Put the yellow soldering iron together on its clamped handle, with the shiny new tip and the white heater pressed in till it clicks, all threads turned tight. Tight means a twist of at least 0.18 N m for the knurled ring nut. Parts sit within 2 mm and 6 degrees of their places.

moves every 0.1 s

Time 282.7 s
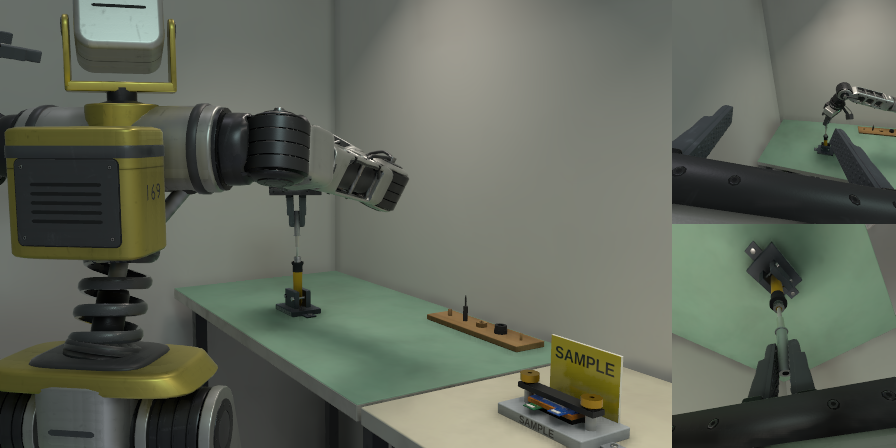C507 R480546638500592539400500499012e521517562 L363456574565508575569535437110e305520544

R500518500
R500519500
R500518500
R500516500
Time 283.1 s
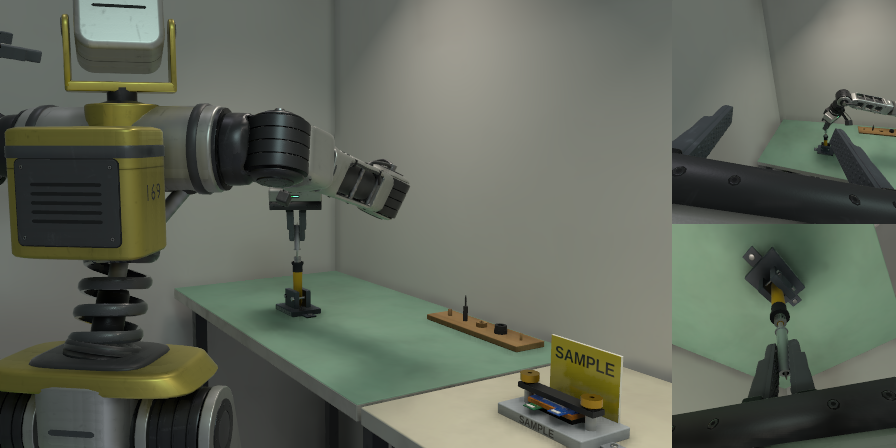C507 R480553638500592539400500499012e521520561 L363456574565508575569534437110e305520544

R500512500
R500509500
R500504500
R500501500
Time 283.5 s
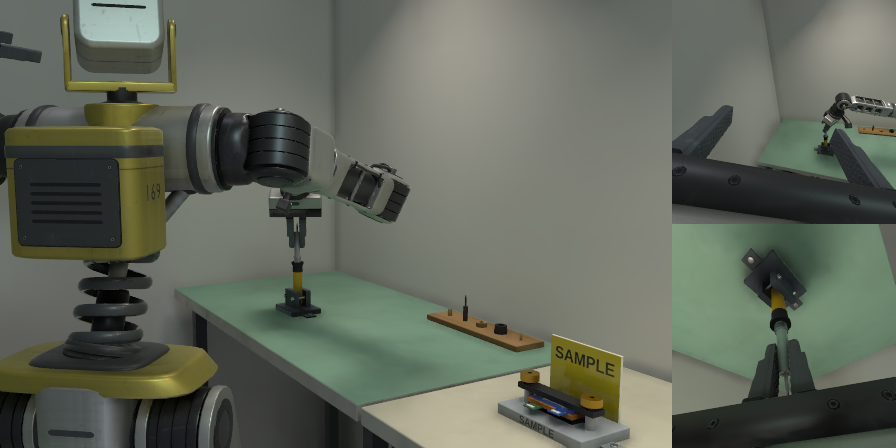C507 R480556638500592539400500499012e521522560 L363456574565508575569535437110e305520544

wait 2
R500500500499499500518
hold
R500500500500500500500
hold
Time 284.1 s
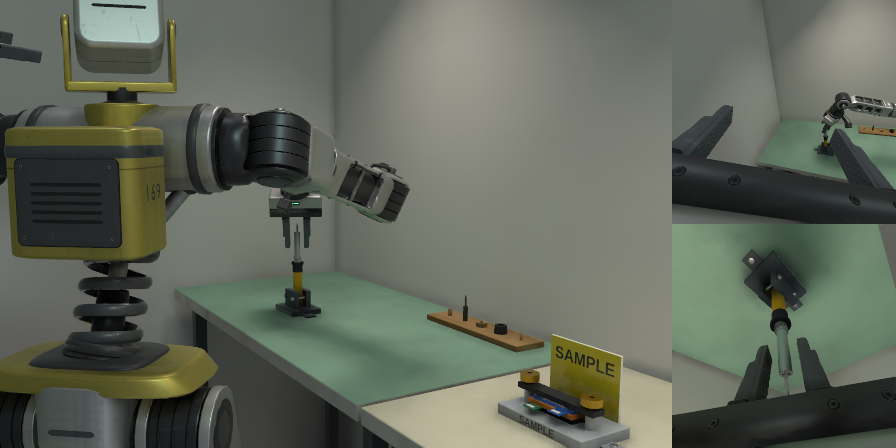C507 R480556638500592538400500499030e521522560 L363456574565508575569534437110e305520544

R500494498
R500483495
R500469492
R500458488e504484502
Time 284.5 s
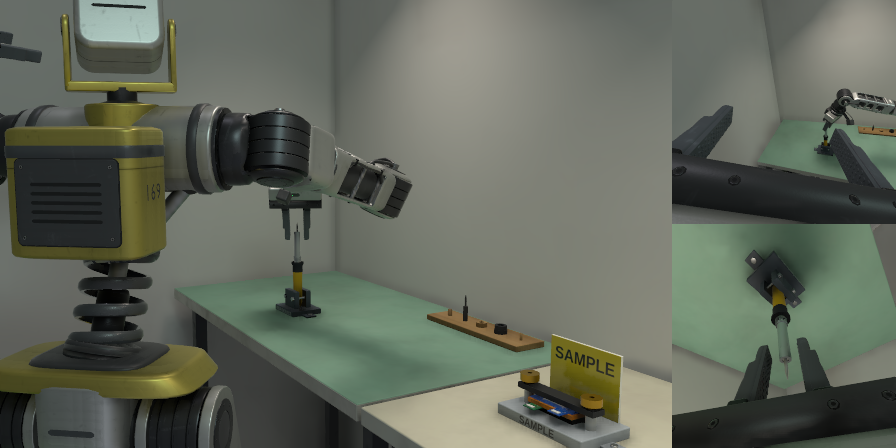C507 R480549636500592539400500499030e522519560 L363456574565508575569534437110e305520544

R508458483499502501503e508486498
R524470479497506501500
R539485476496509502504
R546496475495510502500
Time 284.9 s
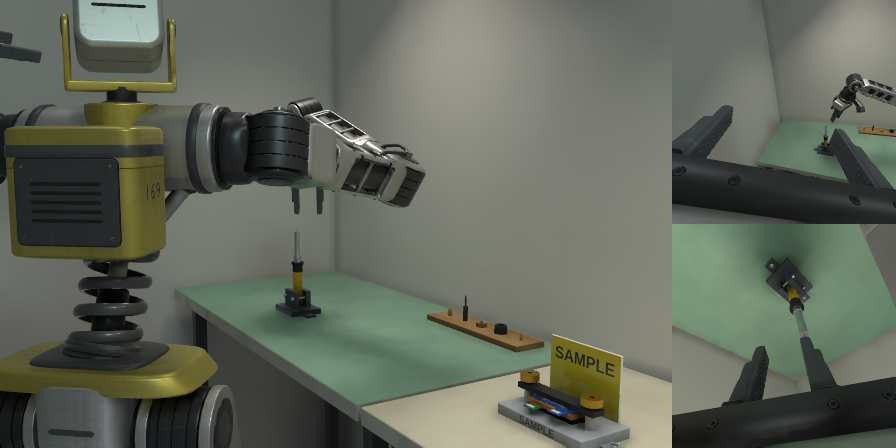C507 R489536628501593536400499506037e529514556 L363456574565508575569534437110e305520544

R548504475495511502504
R549509476495510502500
R548513476495510502500
R548515476495510502500
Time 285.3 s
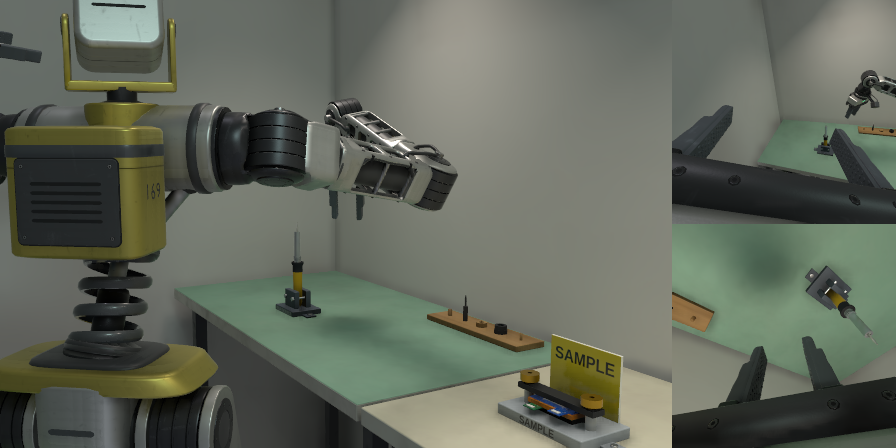C507 R510539618503596529402497522041e540515544 L363456574565508575569534436110e305520544

R547517476495511502500
R546519476494512502500
R545521477494513502500
R544523477494512502500
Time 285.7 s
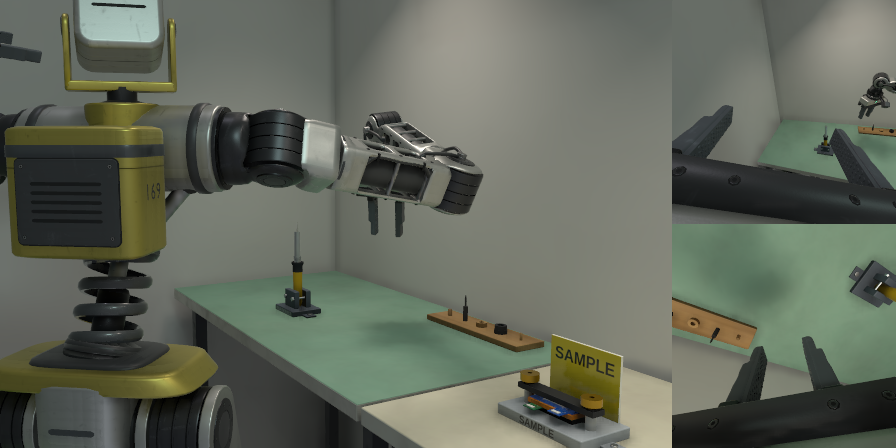C507 R530547608504598520408496538041e548515531 L363456574565508575569534437110e305520544

R544523477495511502500
R544523477495511502500
R545523477495511502500
R544523477495510502500
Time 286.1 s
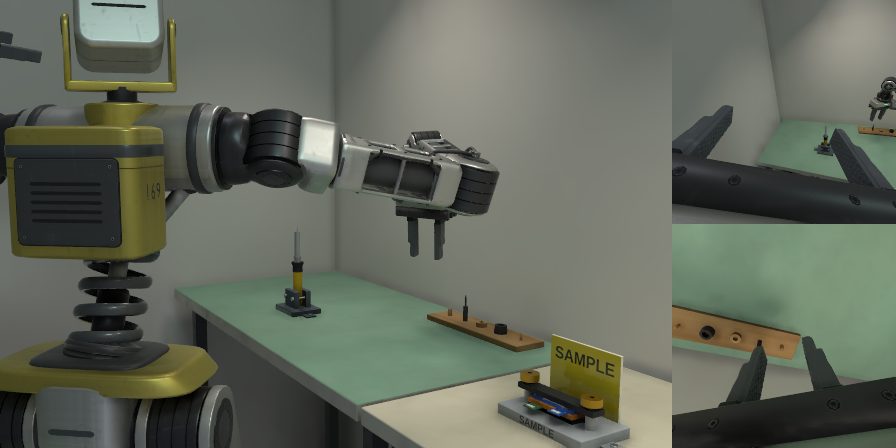C507 R549557598504599512416497553041e552514521 L363456574565508575569534437110e305520544

R544523478496510502500
R544524478496511502500
R544523477495511502500
R542523478495510502500
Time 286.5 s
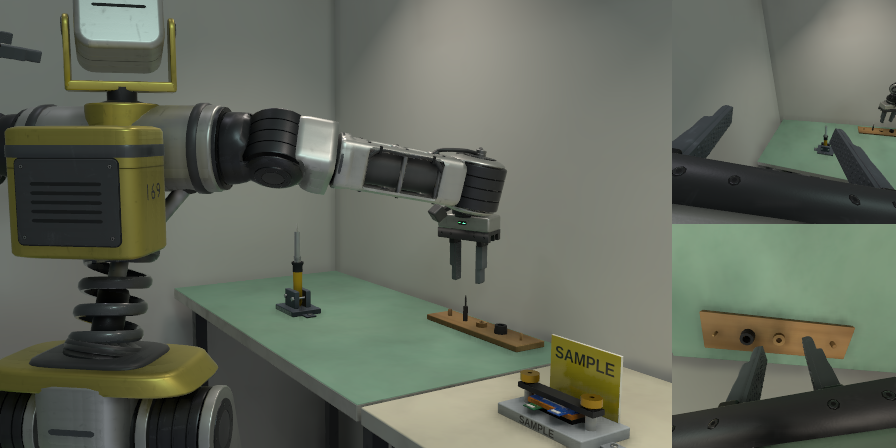C507 R568567589501600505425498566041e553514515 L363456574565508575569535437110e305520544

R536519481496508501500
R527514486497506501500
R516508492498504500500
R506504497
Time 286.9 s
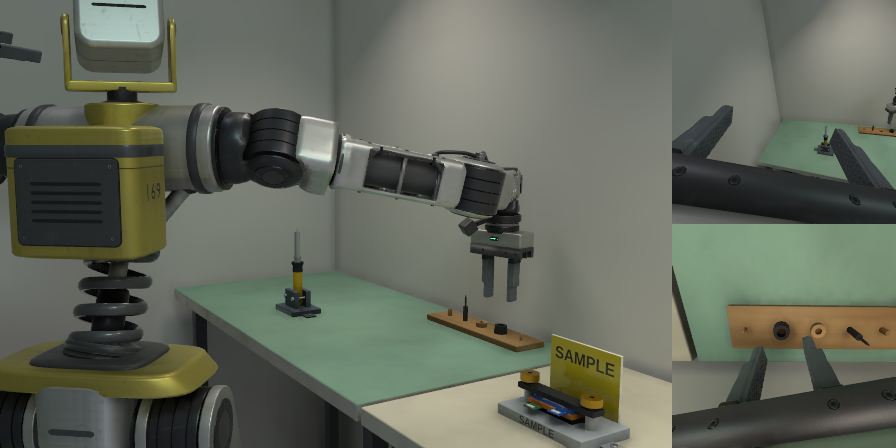C507 R580574583500600500432500573041e553515516 L363456574565508575569535437110e305520544

R501501499
hold
hold
R500511500
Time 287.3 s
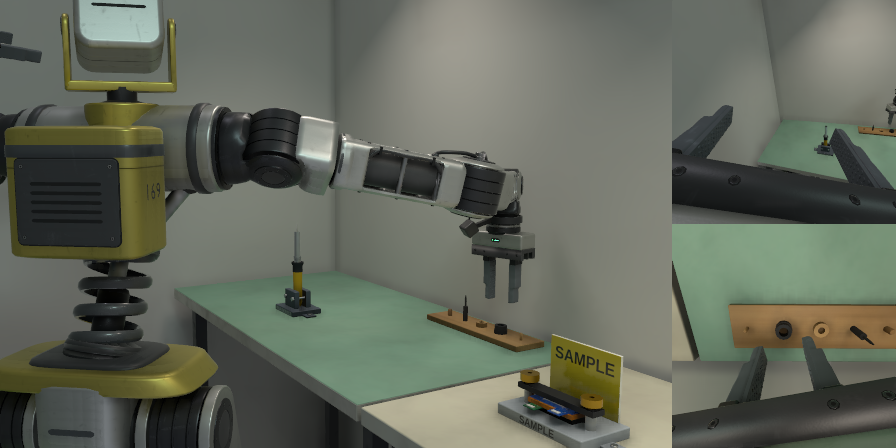C507 R580574582500600500432500573041e553515516 L363456574565508575569535437110e305520544

R500522500
R500529500
R500529500
R500524499
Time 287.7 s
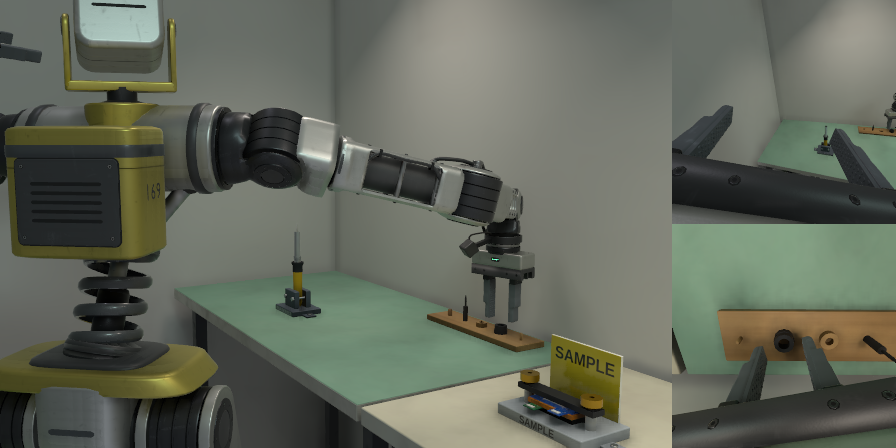C507 R580585582500600500432500573041e552519517 L363456574565508575569534437110e305520544

R500516499
R500508500
hold
hold
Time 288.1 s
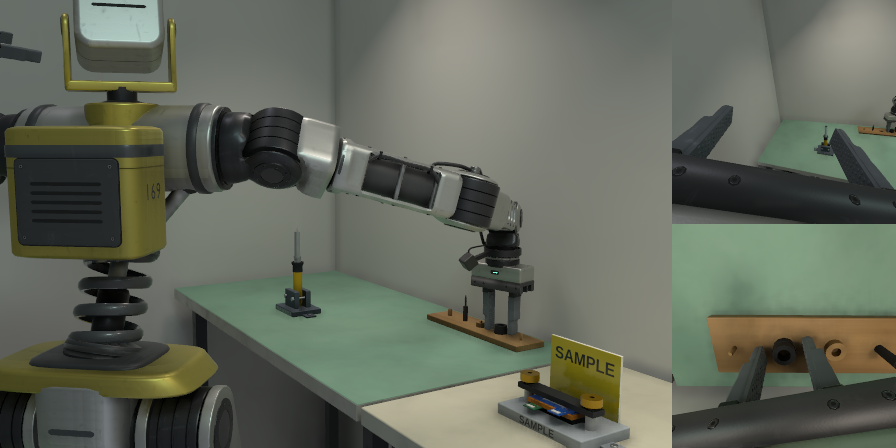C507 R580589582500600500432500573041e551521518 L363456574565508575569535437110e305520544

R500499500500500500460
hold
hold
hold
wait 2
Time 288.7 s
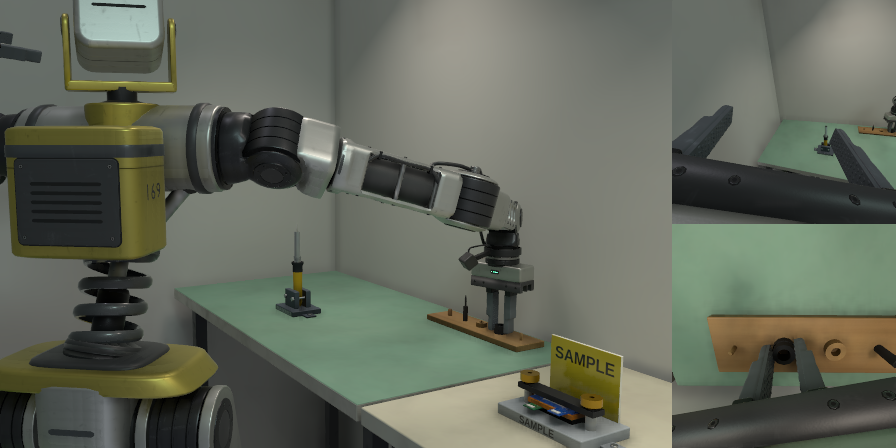C507 R580589582500600500432500573024e551520518 L363456574565508575569534437110e305520544

hold
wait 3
R500491500
R500481500
R498468501
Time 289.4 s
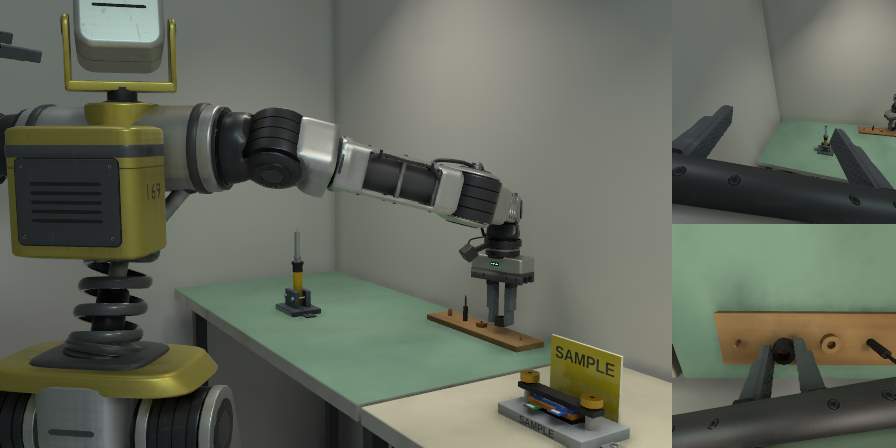C507 R580584582500600500432500573024e552519517 L363456574565508575569534437110e305520544

R495461503
R485460509500497500500
R474464515500493500500
R464470521500490501500
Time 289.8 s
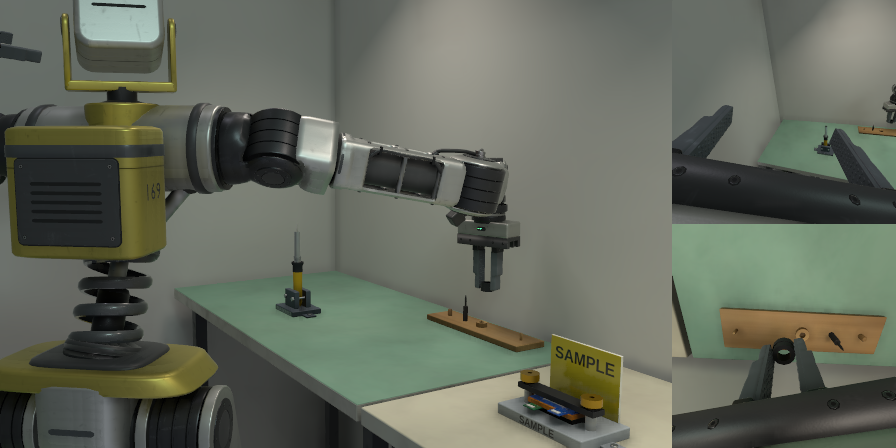C507 R572567587501600500427500569024e553514517 L363456574565508575569535437110e305520544

R458475524500489501500
R456478525500489500500
R455479525500489500500
R455479525500489500500
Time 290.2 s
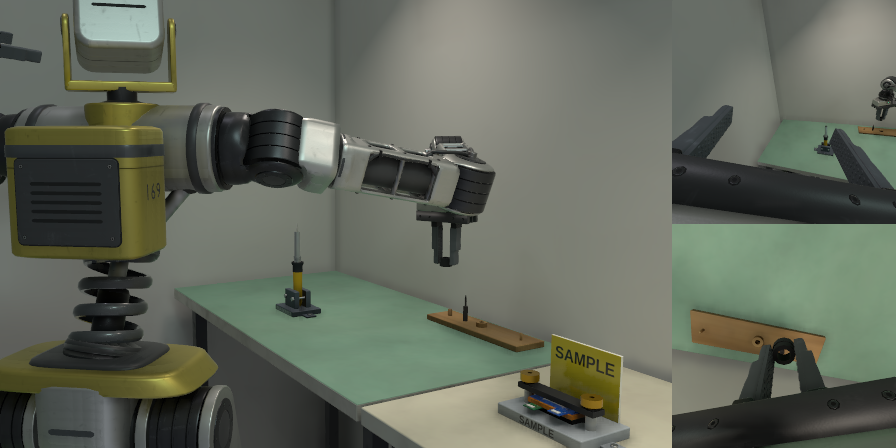C507 R553558597500600500417500556024e550515525 L363456574565508575569534437110e305520544

R456479525500489500500
R456479525500489501500
R455479525500489501500e487490531
R455479526500488500500e487480530
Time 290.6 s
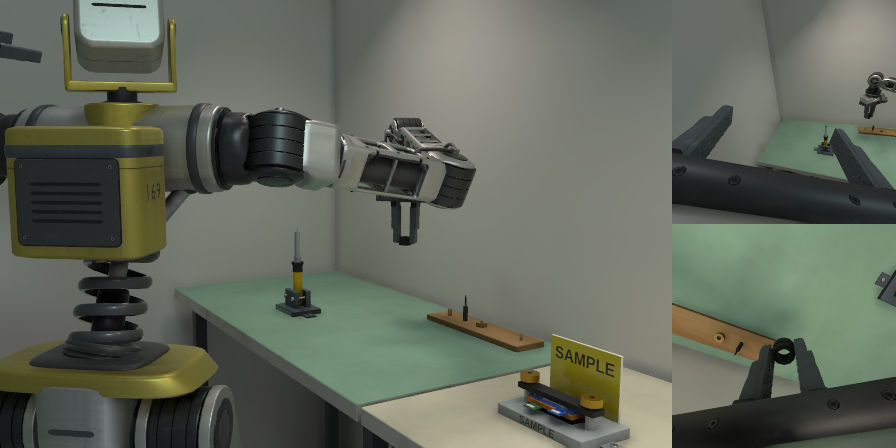C507 R534549608500600500409500541024e545513537 L363456574565508576569535437110e305520544

R455479526500488500500e484479531
R455482526500487500500e481480531
R454485526500485500500e478482530
R454487526500487500500e474483531
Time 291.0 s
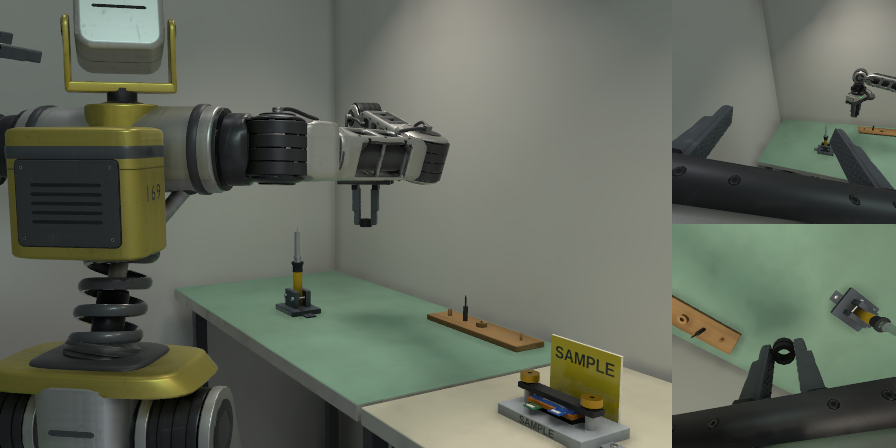C507 R514541618500600500402500522024e537504550 L363456574565508576569535437110e305520544

R453490527500490501500e470486531
R452493527500491501500
R452496527501490500500
R453499527501489500500
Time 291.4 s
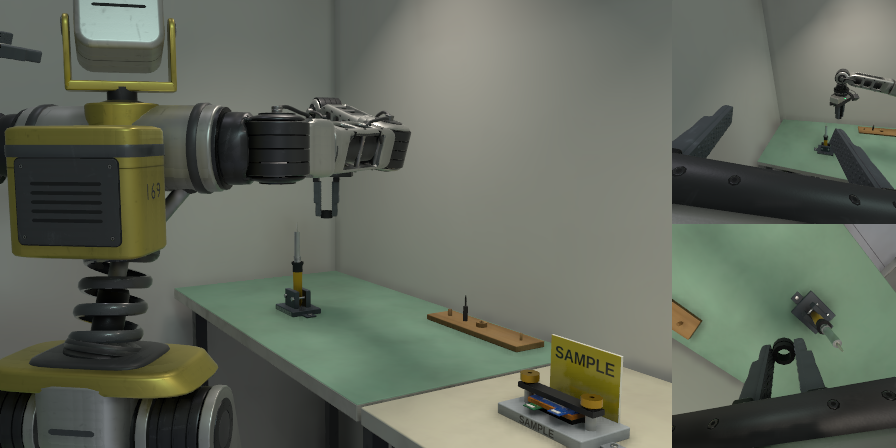C507 R494539630500600500400500507024e522500563 L363456574565508575569534437110e305520544

R455501526501490500500
R464502520500492500500
R476502513500494500500
R489501507
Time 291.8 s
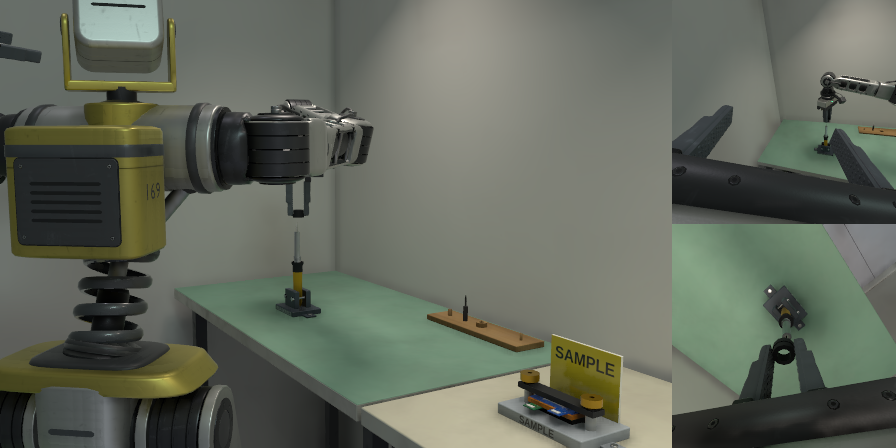C507 R480539637500600499400500496024e506498571 L363456574565508576569534437110e305520544

R497500502501499500500
R500500500
hold
hold
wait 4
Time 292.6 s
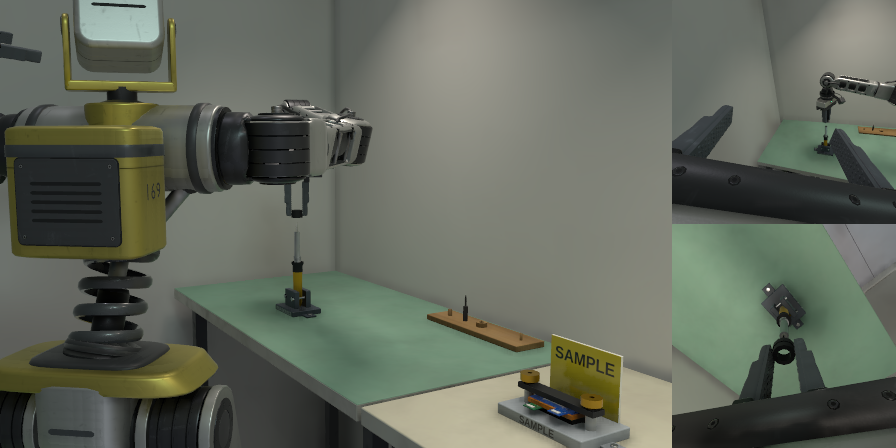C507 R480539637500600500400500496024e506498571 L363456574565508575569534437110e305520544

R500506500
R500513500
R500519500
R500520500
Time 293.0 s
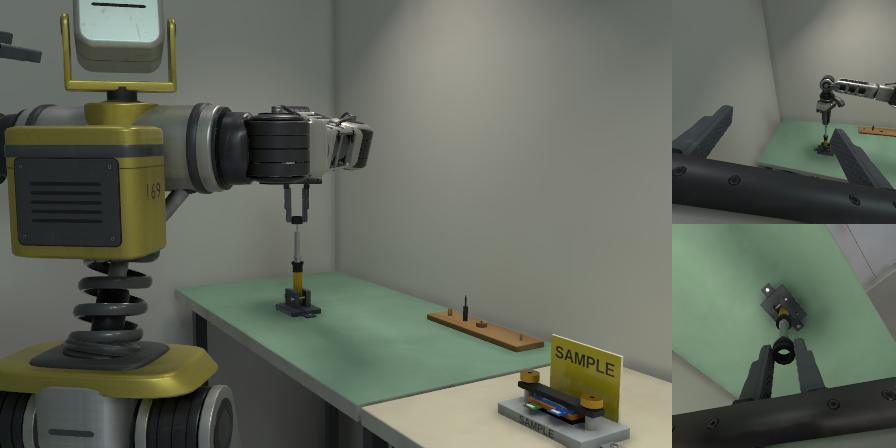C507 R480544637500600500400500496024e506500571 L363456574565508575569534437110e305520544

R500515500
R500509499
R500505500
R500504500
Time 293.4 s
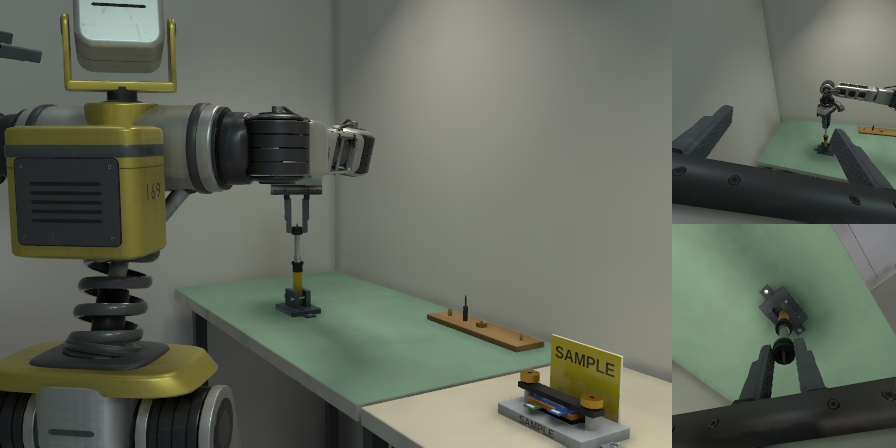C507 R480549637500600500400500496024e507503571 L363456574565508575569534437110e305520544

R500504500
R500503500
R500502500
hold
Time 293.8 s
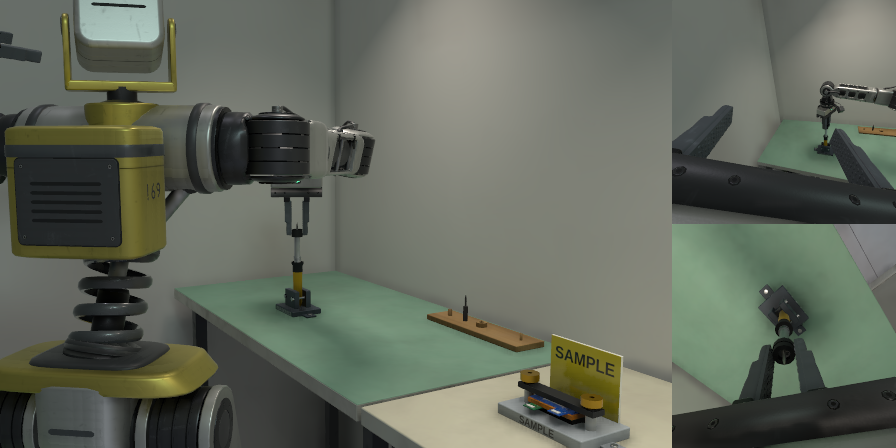C507 R480550637500600500400500496024e507503571 L363456574565508575569534437110e305520544

hold
hold
R500506500
R500512501
R500517501
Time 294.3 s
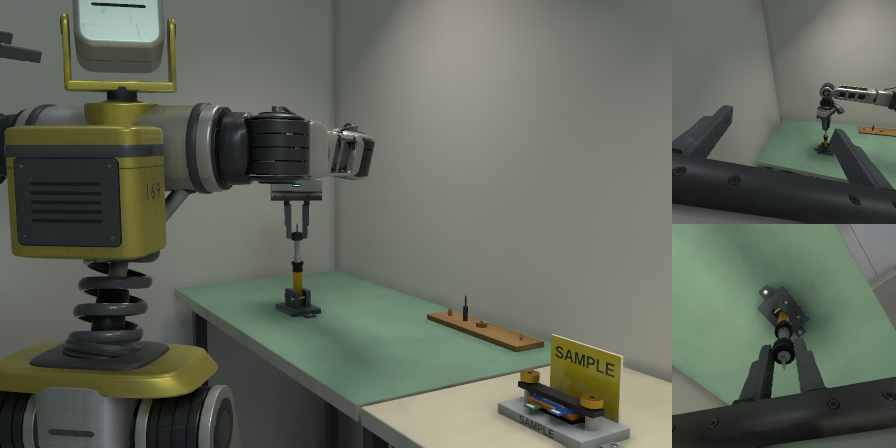C507 R480552637500600500400500496024e507504571 L363456574565508575569535437110e305520544

R500518500
R500516500
R500513500
R500509500
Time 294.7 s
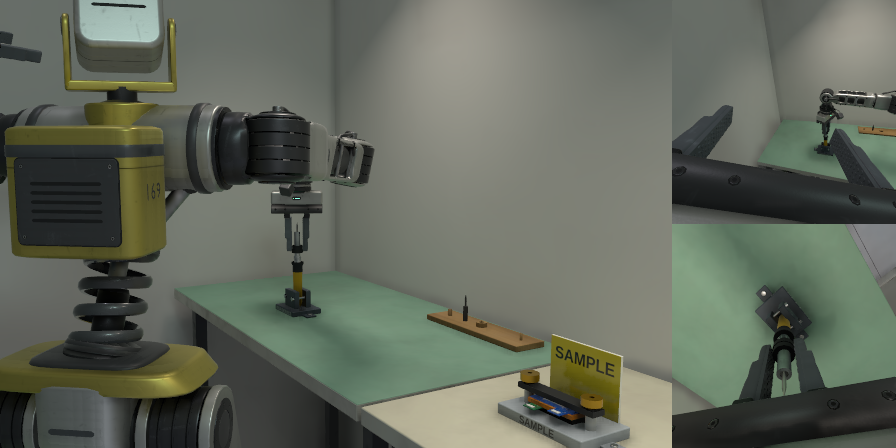C507 R480559637500600500400500496024e507508570 L363456574565508575569535437110e305520544

R500507500
R500505500
R500504500
R500502500
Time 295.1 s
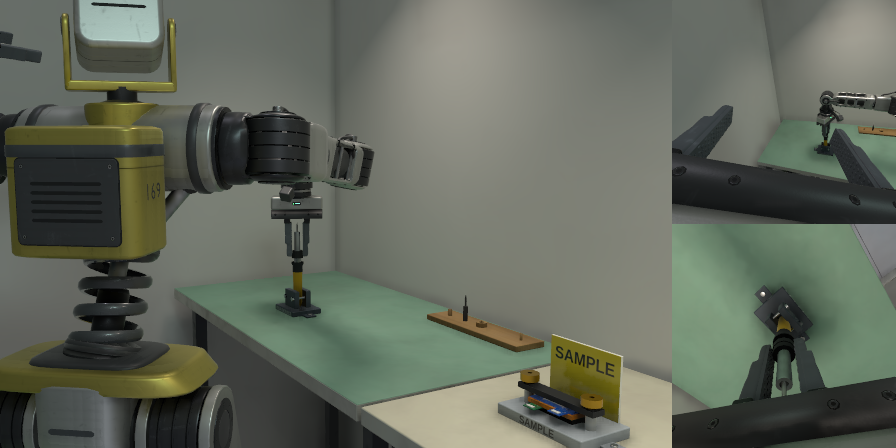C507 R480562637500600500400500496024e507509570 L363456574565508575569534437110e305520544

hold
hold
R500501500500522500500
R500501500500545500500
R499501500500554500500
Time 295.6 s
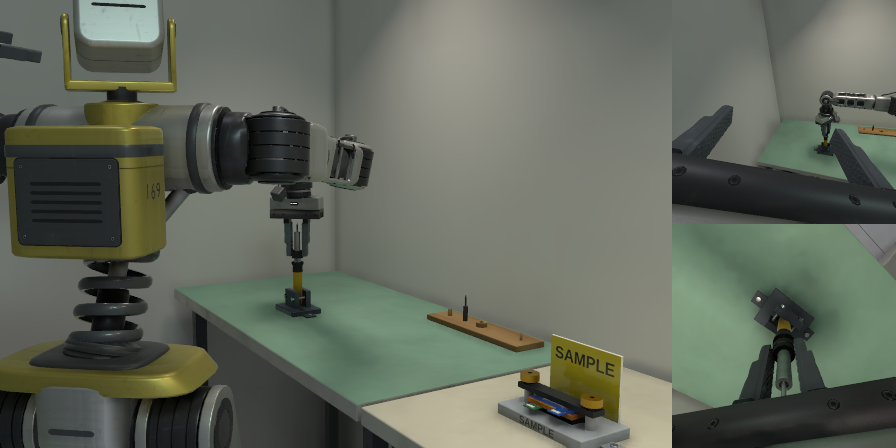C507 R480562637500600500404500527024e507509570 L363456574565508575569535437110e305520544

R499501500500555500500
R499501500500555501500
R499501500500555501500
R499501500500555500500
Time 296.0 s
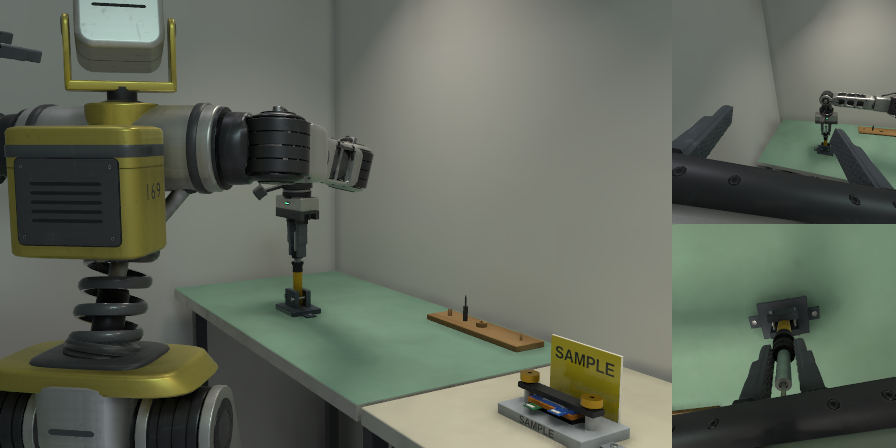C507 R480562637500600500453500588024e506510570 L363456574565508575569534437110e305520544

R499501501500555500500
R499501501500555500500
R499501501501555500500e499508499
R500501501501554500500
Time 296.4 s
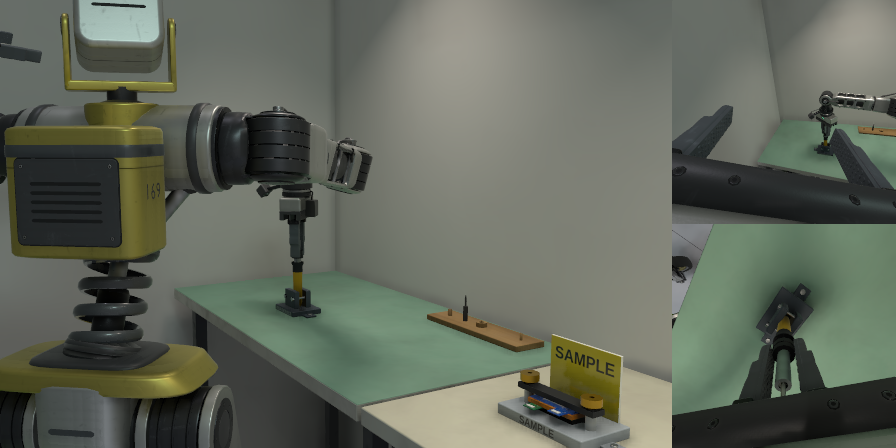C507 R480562637500600500531500595024e506511570 L363456574565508575569535437110e305520544

R500501501500554500500
R500501501500555500500
R500501501501555500500
R500501501501555500500
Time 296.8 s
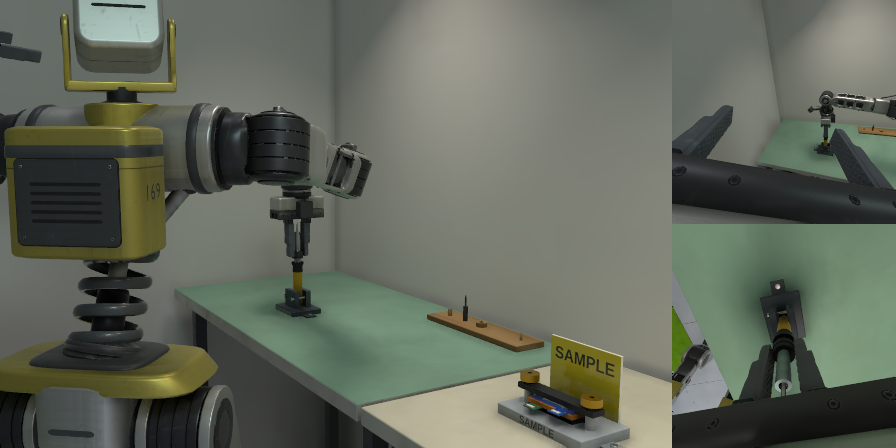C507 R480562637500600500590500544024e505513570 L363456574565508575569535437110e305520544

R500501501500555500500
R500501501500555500500
R500501501500555500500
R500501501500555500500
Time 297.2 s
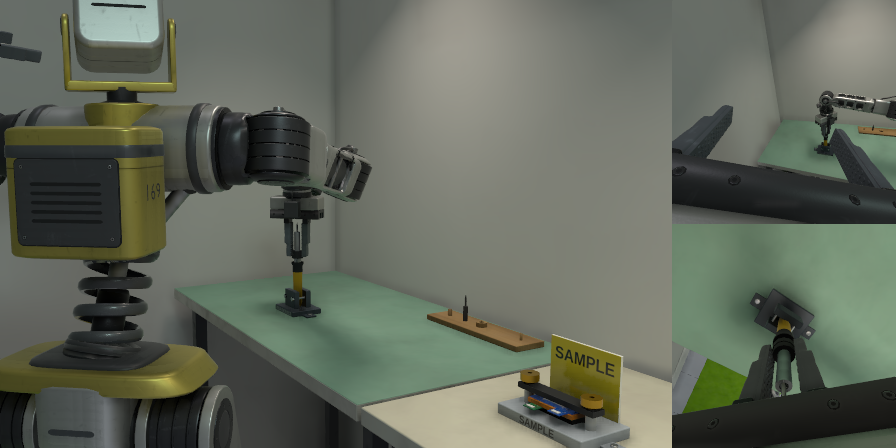C507 R480562637500600500594500465024e505514570 L363456574565508575569535437110e305520544

R500501501500555500500
R500501501500555500500
R500501501500555500500
R500501500500555500500
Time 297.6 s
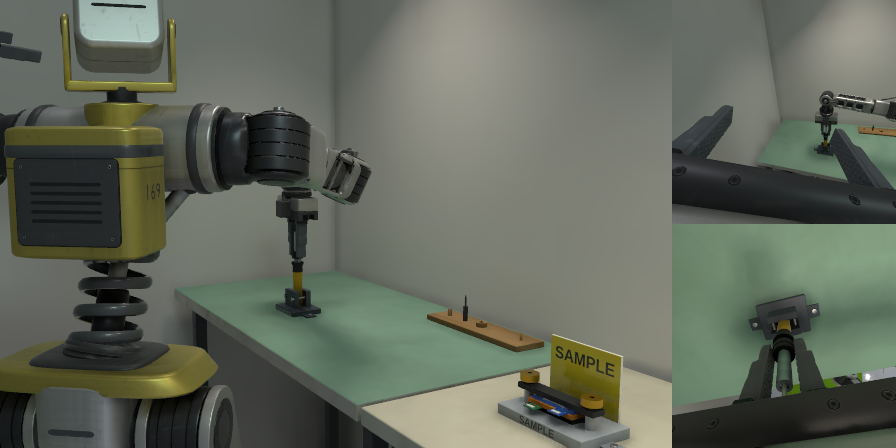C507 R480562637500600500540500408024e505515570 L363456574565508575569535437110e305520544

R500501500500555500500
R500501500500555500500
R500501500500555500500
R500501500500555500500e496507500
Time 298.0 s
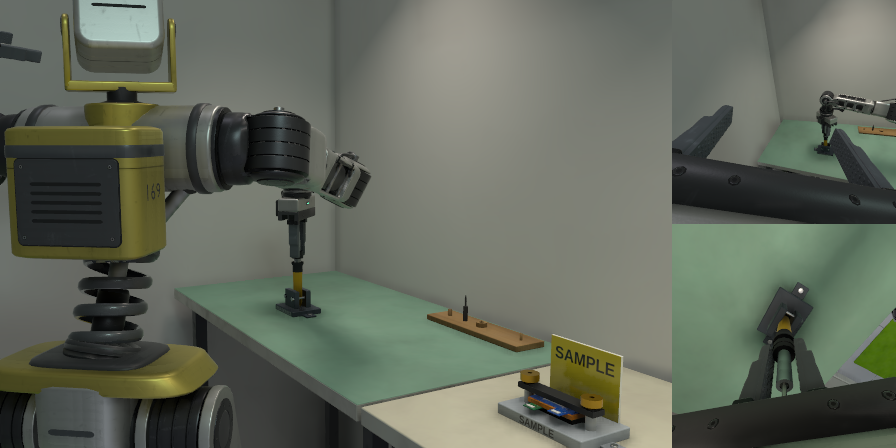C507 R480562637500600500471500404024e504516570 L363456574565508575569535437110e305520544

R500501500500551500500
R500501500500533500500
hold
hold
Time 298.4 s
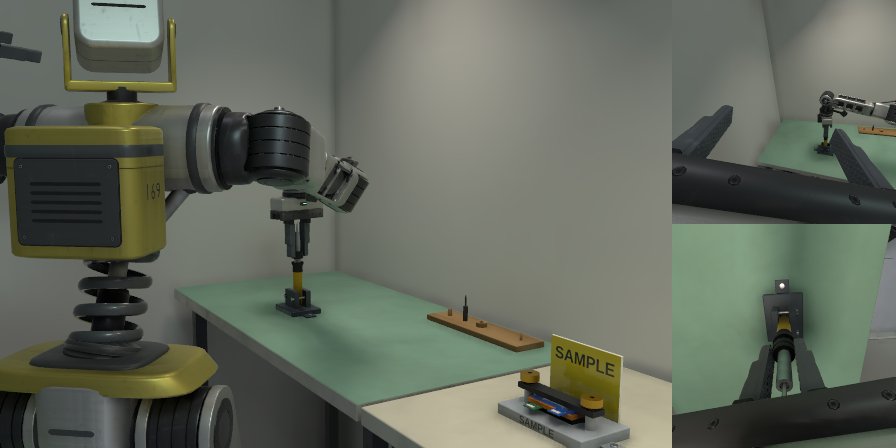C507 R480562637500600500422500437024e503518570 L363456574565508575569535437110e305520544

hold
R500501500499500500510
R500501500499500500509
R500500500500500500500
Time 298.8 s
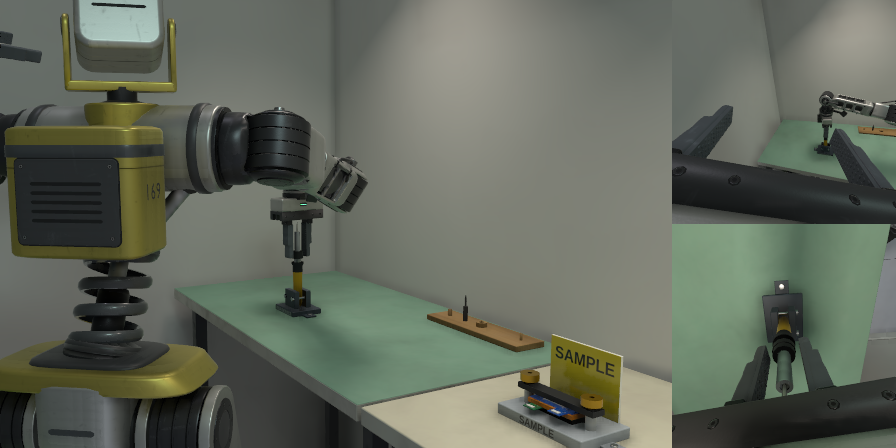C507 R480562637500600499422500437033e503518570 L363456574565508575569534437110e305520544

hold
R500500500500488500500
R500500500500466500500
R500500500500450500500
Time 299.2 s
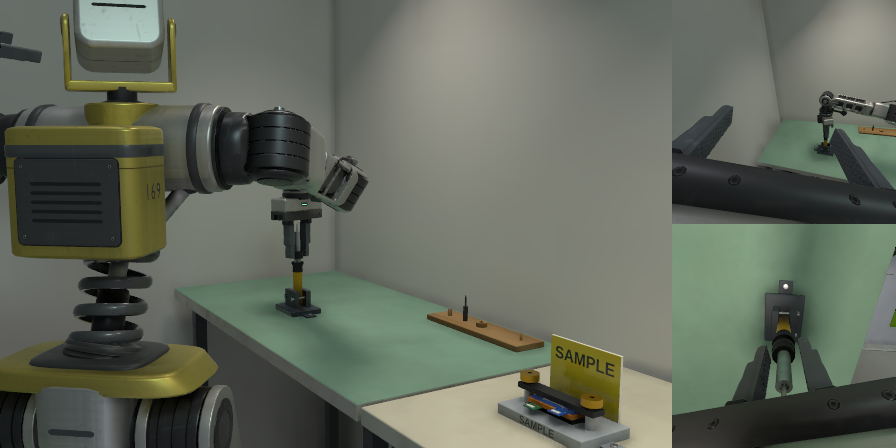C507 R480562637500600500438500421033e503517570 L363456574565508575569534437110e305520544

R500500501500444500500
R500500501500444500500
R500499500500444500500
R500499500500444500500
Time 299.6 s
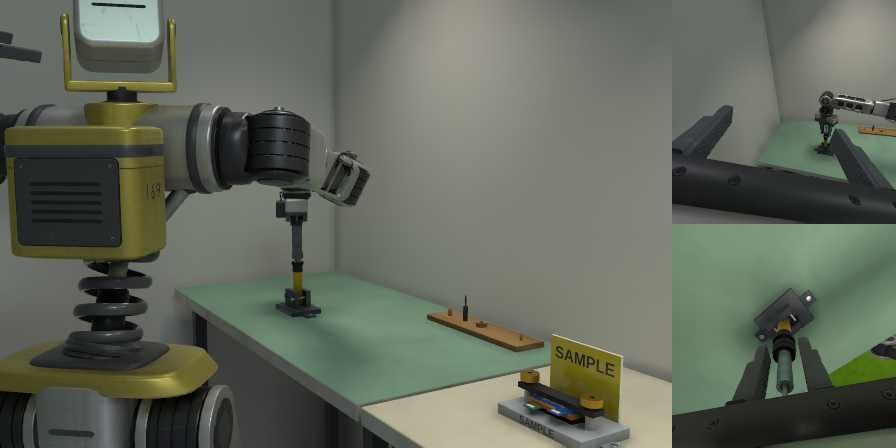C507 R480562637500600500515500401033e504515570 L363456574565508575569534437110e305520544

R500500500500444501500
R501500500500444500500
R501500500500444500500
R500500500500444500500
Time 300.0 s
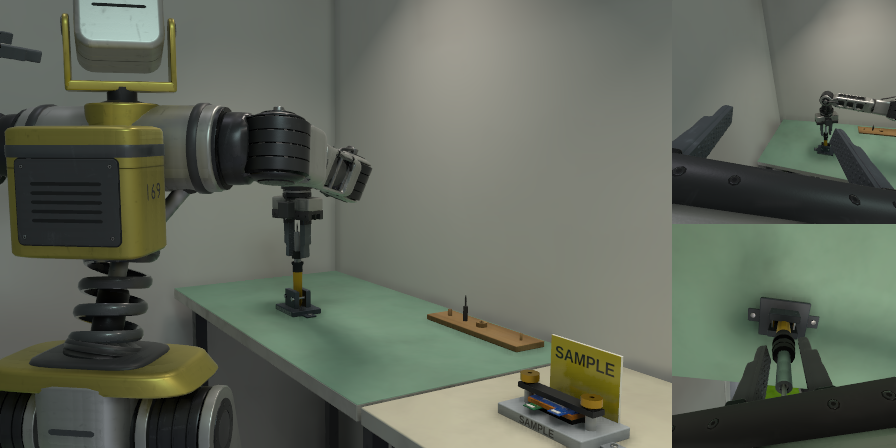C507 R480562637500600500577500436033e505514570 L363456574565508575569535437110e305520544

R499500500500444500500
R499500500500444500500
R500500500500444500500
R500500500500444500500
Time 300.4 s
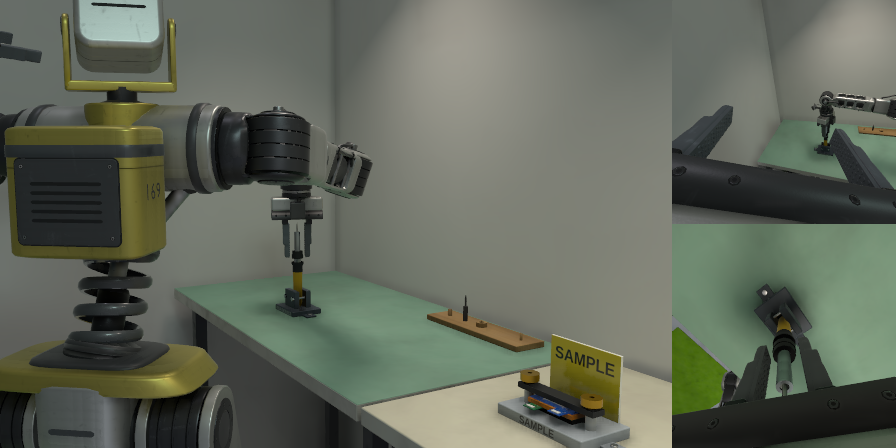C507 R480562637500600500597500522033e506512570 L363456574565508575569534437110e305520544

R500500500500443501500e500502500
R500500500500443500500
R500500500500444500500
R500499500500444500500
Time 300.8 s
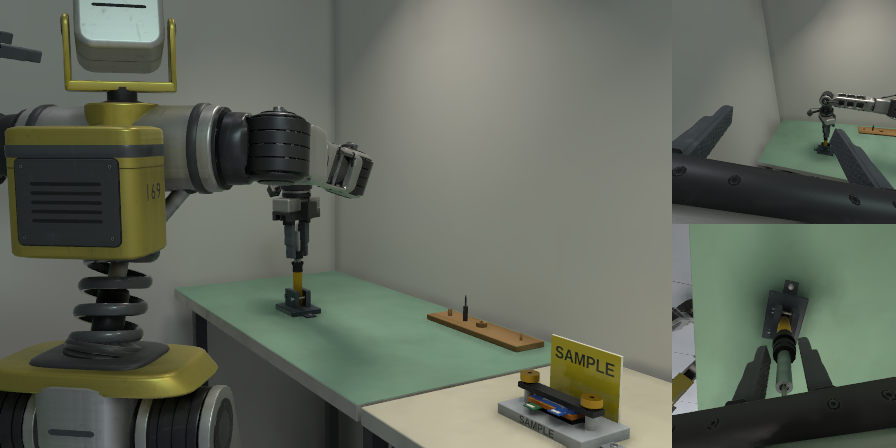C507 R480562637500600500549500587033e506512570 L363456574565508575569534437110e305520544

R500500500500444500500
R500500500500444500500
R500500500500444500500
R500500500500444500500
